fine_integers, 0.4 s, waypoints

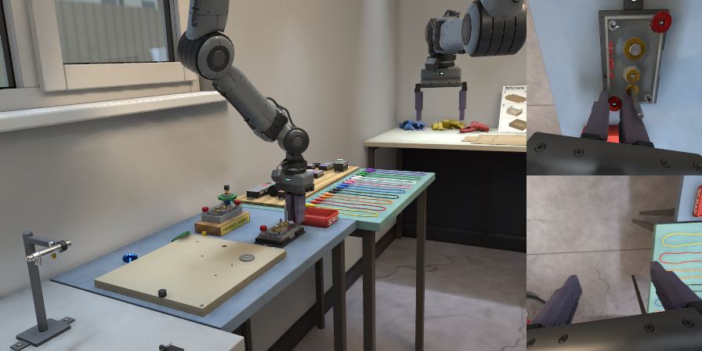R 507 -96 1099, 0 0 -100, 0 100 0, 94. L 342 253 849, -1 0 -100, 33 94 0, 18. Base. Camera -828 -188 1239, 89 40 -21, 40 -91 -6
50748,-9566,109947,-3,-31412,2,9400,34161,25346,84934,-5299,-30895,-13,1798,0,0,0

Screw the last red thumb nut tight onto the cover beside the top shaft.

50762,-9537,109949,-2,-31416,0,9400,34270,25379,84997,-15486,-27312,-87,0,-1,-6,2
